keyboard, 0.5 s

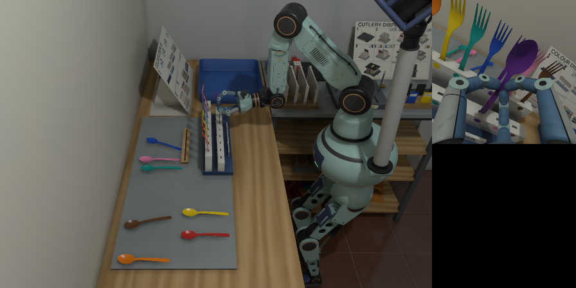R 21 967 1381, -99 13 -10, -10 -2 99, 7, tips 0 -15 132, 8 4 132, -9 5 131. Base. Camera 1973, 1 65 76, 100 -2 0

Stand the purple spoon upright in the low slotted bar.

> f4 x7
